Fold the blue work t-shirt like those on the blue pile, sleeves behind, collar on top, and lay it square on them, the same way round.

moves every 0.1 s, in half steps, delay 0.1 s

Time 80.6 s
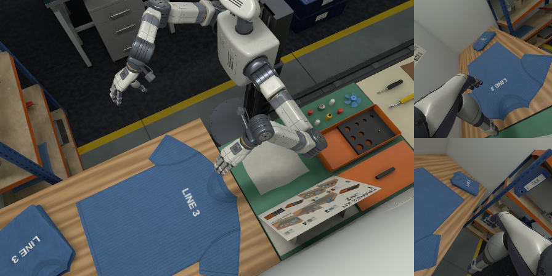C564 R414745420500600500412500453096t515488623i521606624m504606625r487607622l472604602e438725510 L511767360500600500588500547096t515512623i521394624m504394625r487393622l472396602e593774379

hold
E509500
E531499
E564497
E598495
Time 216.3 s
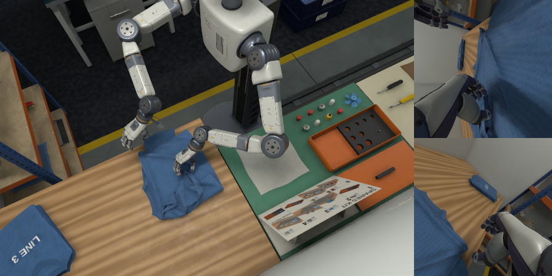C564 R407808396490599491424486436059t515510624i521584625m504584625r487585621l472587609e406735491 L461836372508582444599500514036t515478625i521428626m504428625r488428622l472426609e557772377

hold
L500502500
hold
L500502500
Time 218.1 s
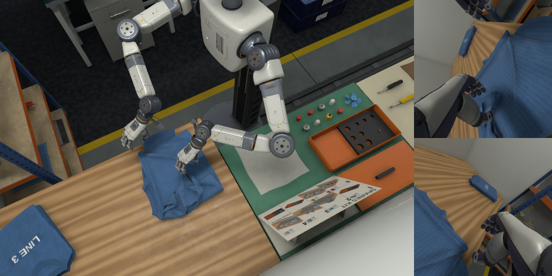C564 R407808396490599491424486436059t515510624i521584625m504584625r487585621l472587609e406735491 L467822373511595471592502540049t515485625i521421626m504421625r488420622l472419609e564765374

L540464482519484510500
L542464481519484510500
L543464483519482510500
L543464483519482510500
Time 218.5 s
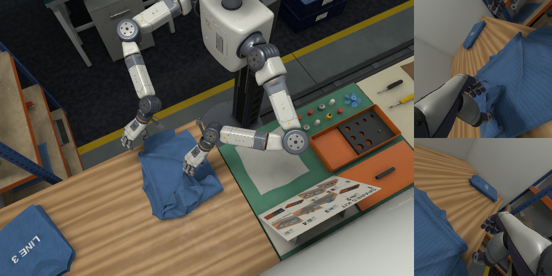C564 R407808396490599491424486436059t515510624i521584625m504584625r487585621l472587609e406735491 L475815371507599485586502550050t515486625i521421626m504421625r488420622l472418609e574754373

L541464484519484510500
L542464481516484509500
L546474479512482505500
L547482474505478502500
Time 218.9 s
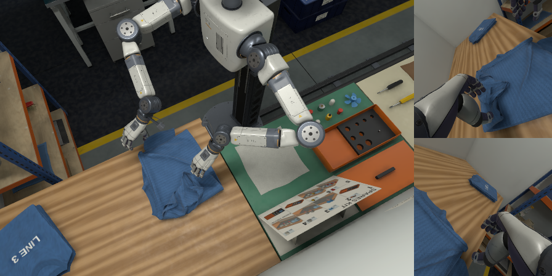C564 R407808396490599491424486436059t515510624i521584625m504584625r487585621l472587609e406735491 L485807367500600499579501561050t515486625i521421626m504421625r488420622l472418609e586737374

L550486470501474502500
L552488469500474500500
L553488471500474500500
L553488471499476498500
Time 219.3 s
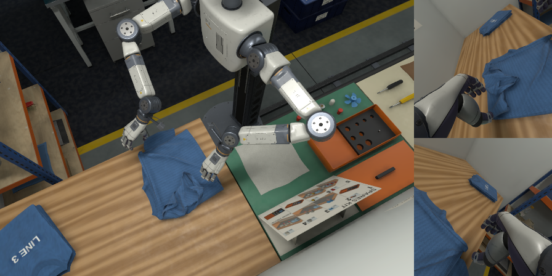C564 R407808396490599491424486436059t515510624i521584625m504584625r487585621l472587609e406735491 L495804362500600500567500574050t515486625i521421626m504421625r488420622l472418609e591726376

L551488472500476500500
L548488471500476500500
L532492480500482500500
L514496492
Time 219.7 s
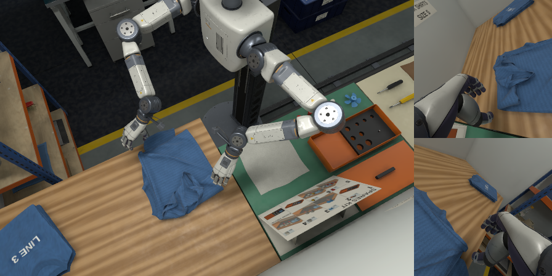C564 R407808396490599491424486436059t515510624i521584625m504584625r487585621l472587609e406735491 L503802357499600500555500583050t515486625i521421626m504421625r488420622l472418609e593717378

hold
hold
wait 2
R498500501 L497500499500502500500 B500500501
R496500505 L493500499 B500500503
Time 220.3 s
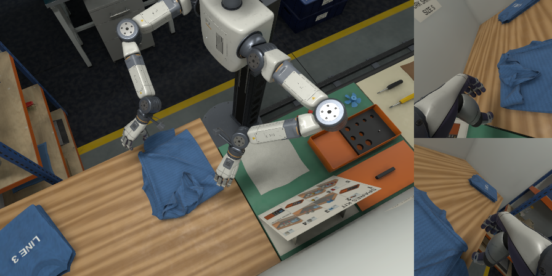C564 R407808396490599491424486436059t515510624i521584625m504584625r487585621l472587609e406735491 L505801356500600500552500585050t515486625i521421626m504421625r488420622l472418609e594716378

R492500507500502500500 L491500500 B500500504
R491500509 L489500501500502500500 B500500505
R491500509500504500500 L488502502 B500500506
R491500512 L485502501500504500500 B500500507
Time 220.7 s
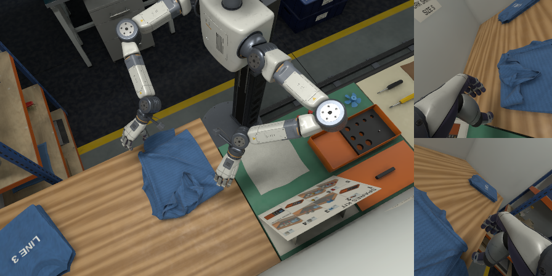C564 R406808396490599491425486436059t515510624i521584625m504584625r487585621l472587609e406735491 L505801355500600500553500585050t515486625i521421626m504421625r488420622l472418609e594718378

R490500515500504500500e493492508 L483500502 B500500508
R486500516 L481500503500504500500 B500500509
R484500517501504502500 L478500505500504500500 B500500511
R482498518500506500500 L477500503500506500500 B500500512
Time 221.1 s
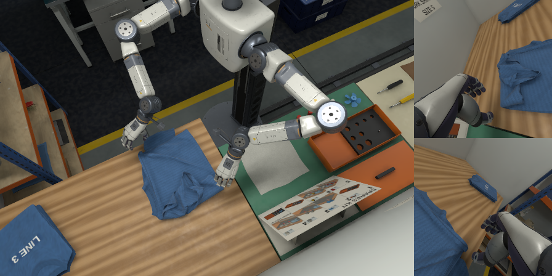C564 R407809396490599491425486436059t515510624i521584625m504584625r487585621l472587609e405734490 L505801356500600500553500585050t515486625i521421626m504421625r488420622l472418609e596722379

R481500521500506500500 L472500503500506500500 B500500513
R480500523500506500500 L472500502500506500500 B500500513
R479500526500506500500 L469500506500506500500 B500500514
R477500526500506500500 L468500506500506500500 B500500515
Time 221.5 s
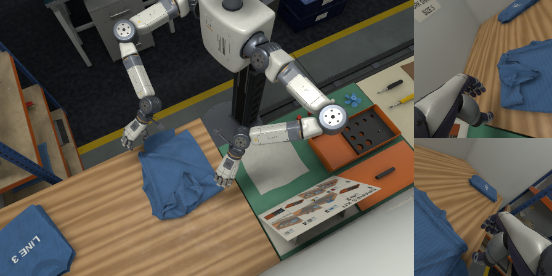C564 R407808396489599491424486436059t515510624i521584625m504584625r487585621l472587609e403734489 L505801355500600500553500585050t515486625i521421626m504421625r488420622l472418609e599728380

R476500529500506500500e488494521 L465500505500506500500 B500500516
R475500528500506500500e487490521 L465500504500506500500 B500500517
R474500531500508500500 L463500505500506500500 B500500518
R472502531500508500500 L462502507500508500500 B500500519
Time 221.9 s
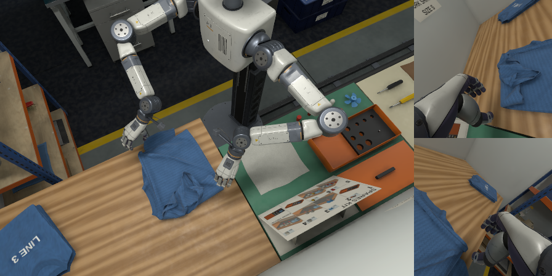C564 R407808396489599491425486436059t515510624i521584625m504584625r487585621l472587609e401732488 L505801355500600500553500585050t515486625i521421626m504421625r488420622l472418609e601735382

R468500534500508500500 L459500505500508500500 B500500520
R468500535500508500500 L457500505500508500500 B500500521
R469500537500508500500 L455500506500508500500 B500500521
R468500536500510500500e484494529 L454500507500510500500 B500500522
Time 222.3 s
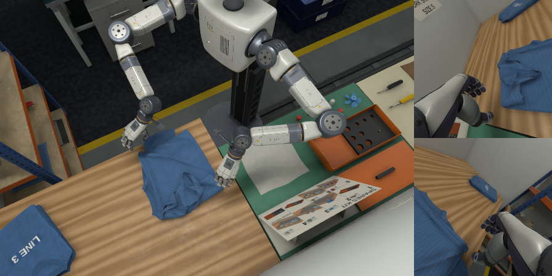C564 R407808396489599490425486436059t515510624i521584625m504584625r487585621l472587609e398732487 L506801355500600500552500585050t515486625i521421626m504421625r488420622l472418609e602744384

R468500538502510499500e484490528 L454500507500510500500 B500500522
R466500540500510500500e482490531 L452500508500510500500e462532485 B500500523
R464500542500510500500 L450500508500510500500e458532483 B500500524
R465500541500510500500 L450498507500510500500 B500500524
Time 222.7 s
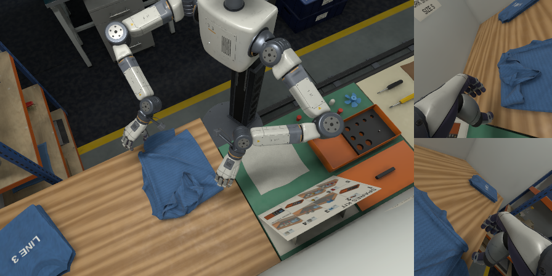C564 R407808396489599491425486436059t515510624i521584625m504584625r487585621l472587609e396731485 L506801355500600500552500585050t515486625i521421626m504421625r488420622l472418609e602751386

R463500540500510500500 L448500507500510500500 B500500524
R463502542502510500500 L448502508500510500500 B500500525
R462500543500510500500 L446500508500510500500 B500500526
R464500544500510500500 L447500509498510500500 B500500525
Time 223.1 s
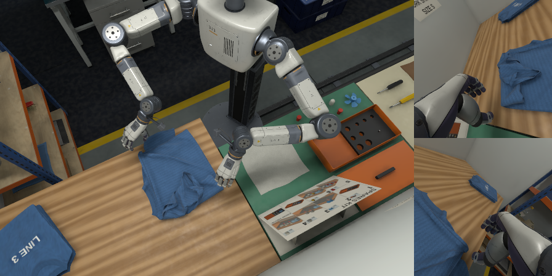C564 R407808395489599491425486436059t515510624i521584625m504584625r487585621l472587609e393731483 L506801355500600500552500585050t515486625i521421626m504421625r488420622l472418609e602757389

R461500543500510500500e481492540 L446500507498510500500 B500500525
R461500545500510500500e482492539 L445500509500510500500 B500500526
R462500544500510500500e483490537 L445500508500510500500 B500500526
R461500545500512500500 L445500509500512500500 B500500527
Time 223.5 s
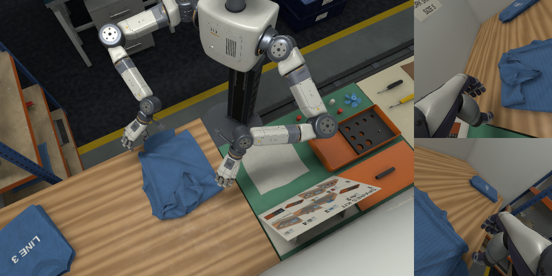C564 R407808395489599490425486435059t515510624i521584625m504584625r487585621l472587609e391730481 L506801355500600500552500585050t515486625i521421626m504421625r488420622l472418609e601762391

R460500544502512500500 L447502509500512500500 B500500527
R462498545502510500500 L447498508500510500500 B500500526
R463500544500510500500 L444500507500510500500 B500500526
R460500544500510500500 L444500508500510500500 B500500526
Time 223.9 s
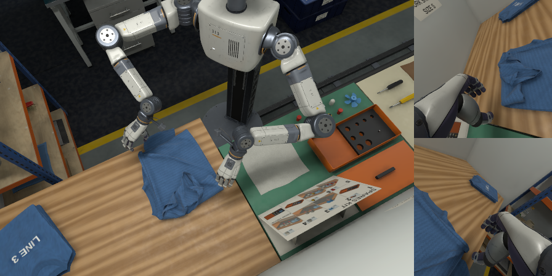C564 R408808395490599491425486435059t515510624i521584625m504584625r487585621l472587609e389729479 L507801355500600500552500585050t515486625i521421626m504421625r488420622l472418609e600766394

R461502545500510500500e485492538 L444500507500512500500 B500500526
R460500544500510500500e486492538 L446500508500512500500 B500500526
R463500544500512500500 L448500507500510500500 B500500526
R463500543500512500500 L450500508500510500500 B500500525
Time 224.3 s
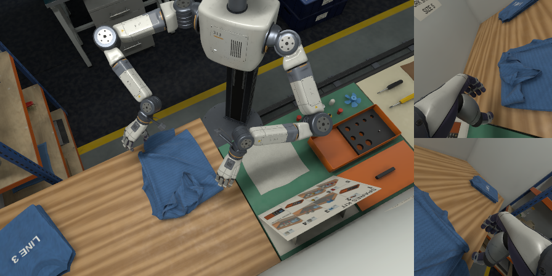C564 R408808395490599491425486435059t515510624i521584625m504584625r487585621l472587609e387728477 L507801355500600500552500585050t515486625i521421626m504421625r488420622l472418609e599768397

R464500542500510500500 L448500507500510500500 B500500525
R463500540500510500500 L447500506500510502500 B500500524
R464500539500510500500 L449500508500510500500 B500500524
R466500541500510500500 L451500507500510500500 B500500523
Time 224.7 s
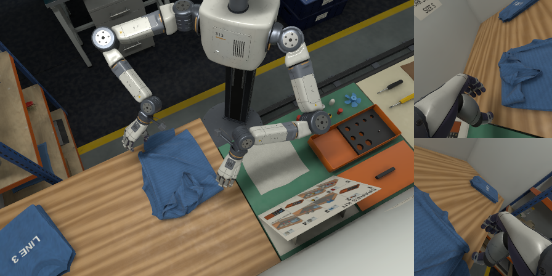C564 R408808395490599491425486435059t515510624i521584625m504584625r487585621l472587609e386728475 L507801355500600500552500586050t515486625i521421626m504421625r488420622l472418609e598770400

R465500540500508500500 L453500506500508500500e465498488 B500500523
R466502538502508500500 L455500506500508500500 B500500522
R466500535502508500500 L454500507500508500500 B500500522
R468500535500510500500e490492533 L454500506500510500500 B500500521
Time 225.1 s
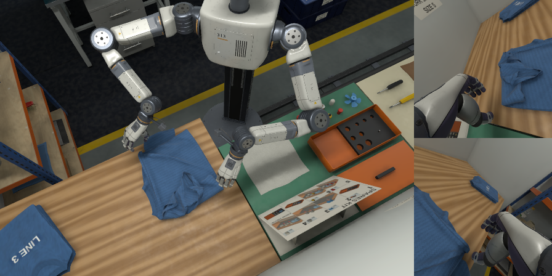C564 R408808395490599491425486435059t515510624i521584625m504584625r487585621l472587609e385728475 L507801355500600500551500586050t515486625i521421626m504421625r488420622l472418609e597770402

R469500535500510500500 L456500506498508500500 B500500521
R471500533500508500500 L460500506500508500500 B500500520
R472500533500508500500 L462500506500508500500 B500500519
R474500531500506500500 L462500505500508502500 B500500518
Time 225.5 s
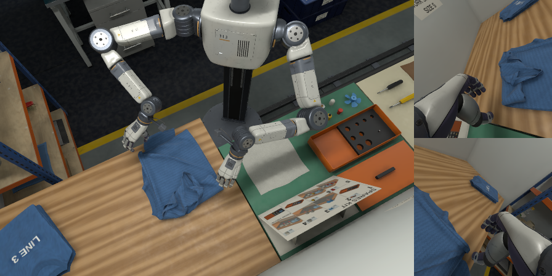C564 R408808394489599491425486435059t515510624i521584625m504584625r487585621l472587609e384727473 L508801355500600500551500586050t515486625i521421626m504421625r488420622l472418609e596770405

R474500529500506500500 L464500505500506502500 B500500517
R476500527500506500500 L465500505500506500500 B500500516
R477500525500506500500 L468498504500506500500 B500500515
R478500525500506500500 L470500504500506500500 B500500515
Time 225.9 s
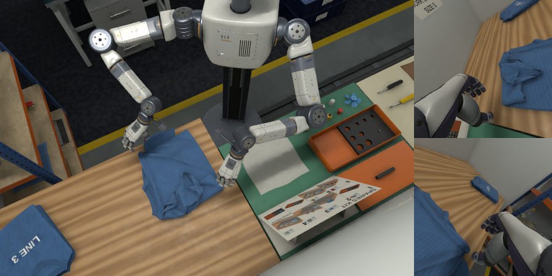C564 R408808394490599491426486435059t515510624i521584625m504584625r487585621l472587609e384727473 L508801355500600500551500586050t515486625i521421626m504421625r488420622l472418609e596770407

R479500521500506500500 L472500504500506500500 B500500514
R481500521500506500500 L474500504500506500500 B500500512
R484500518500506500500 L476500503500504500500 B500500511
R485500518 L478500503500504500500 B500500510
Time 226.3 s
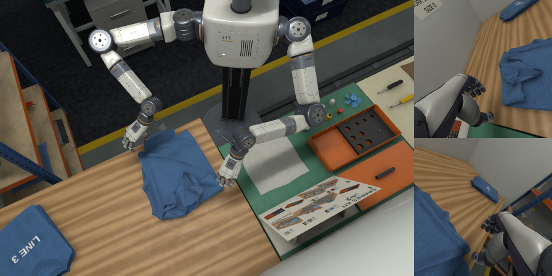C564 R408808394490599491426486435059t515510624i521584625m504584625r487585621l472587609e384728473 L508801355500600500551500586050t515486625i521421626m504421625r488420622l472418609e595770409

R487500514500504500500 L482500502500504500500 B500500510
R486500514 L484500503500504500500 B500500508
R490500511500504500500 L485500501 B500500507
R490500509 L487500502500502500500 B500500506
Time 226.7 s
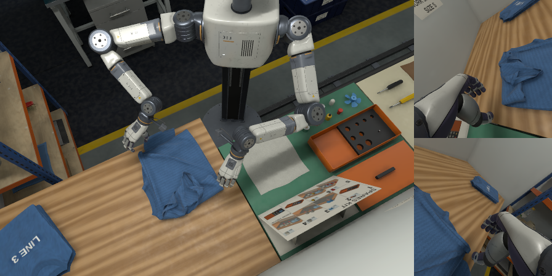C564 R409808394490599491426486435059t515510624i521584625m504584625r487585621l472587609e384728472 L508801355500600500551500586050t515486625i521421626m504421625r488420622l472418609e595770410

R491500507 L489500500500502500500 B500500505
R493500506 L493500502 B500500504
L496500500
R499500504500502500500 L497500501 B500500502
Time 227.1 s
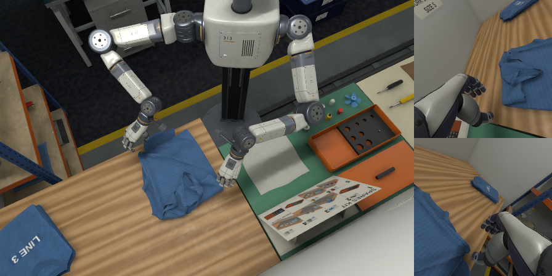C564 R408808394490599491426486434059t515510624i521584625m504584625r487585621l472587609e384728473 L508801355500600500551500586050t515486625i521421626m504421625r488420622l472418609e594770411

hold
hold
hold
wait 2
R500498500e498508506 L500498500e499506497
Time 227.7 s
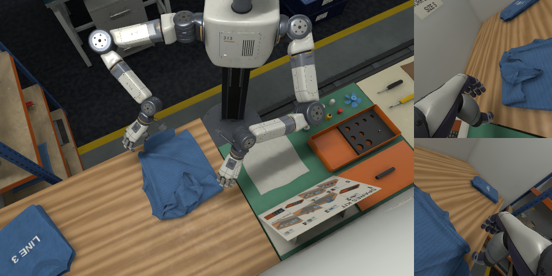C564 R409808394490599491425486435059t515510624i521584625m504584625r487585621l472587609e384728472 L508801355500600500551500586050t515486625i521421626m504421625r488420622l472418609e594770411

Re498514510 Le500510496
Re498520512 Le498514493
Re498522512 Le499514491
Re497528514 Le499518491
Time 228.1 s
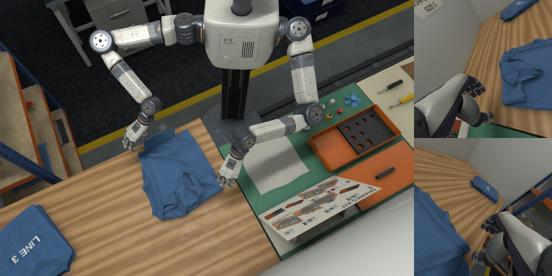C564 R409808394490599491425486435059t515510624i521584625m504584625r487585621l472587609e384730474 L508801355500600500551500586050t515486625i521421626m504421625r488420622l472418609e594772410

Re499530515 Le497520490
Re499532515 Le498522489
Re498536516 Le496524488
Re498540516 Le496524488
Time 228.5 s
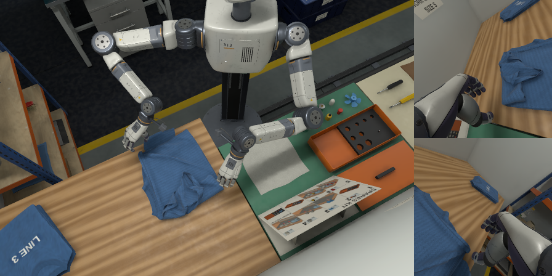C564 R409808394490599491425486435059t515510624i521584625m504584625r487585621l472587609e383736477 L508801355500600500551500586050t515486625i521421626m504421625r488420622l472418609e594776408

Re499538515 Le496522488
Re499540513 Le496524488
Re499542513 Le494526487
Re498544510 Le494526489
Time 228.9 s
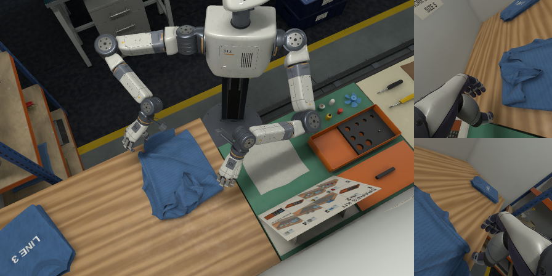C564 R409808394490599491425486435059t515510624i521584625m504584625r487585621l472587609e383744479 L508801355500600500551500586050t515486625i521421626m504421625r488420622l472418609e593781406

Re498542510 Le494522489
Re499540508 Le494520489
Re500538506 Le494520489
Re500534504 Le493518491
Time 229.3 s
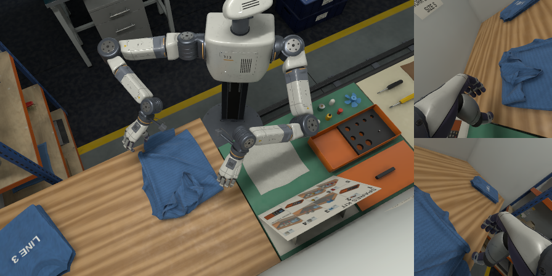C564 R409808394490599491425486435059t515510624i521584625m504584625r487585621l472587609e383752482 L508801355500600500551500586050t515486625i521421626m504421625r488420622l472418609e592786404

Re499530502 Le494516493
R500502500e499524502 L500502500e496512494
Re500518500 Le498510495
hold
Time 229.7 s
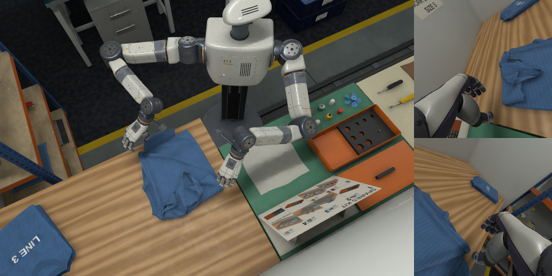C564 R409808394490599491425486435059t515510624i521584625m504584625r487585621l472587609e382758482 L508801355500600500551500586050t515486625i521421626m504421625r488420622l472418609e591789402

hold
hold
hold
hold
E486499
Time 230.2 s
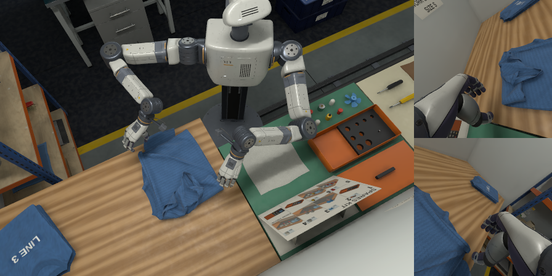C564 R409808394490599491425486435059t515510624i521584625m504584625r487585621l472587609e382759482 L508801355500600500551500586050t515486625i521421626m504421625r488420622l472418609e591789402

E459497
E424494
E394492
E377491
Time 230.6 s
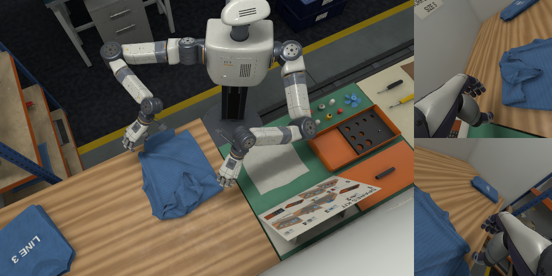C564 R409808394490599491425486435059t515510624i521584625m504584625r487585621l472587609e382759482 L508801355500600500551500586050t515486625i521421626m504421625r488420622l472418609e591789402

E378492
E398493
E433495
hold
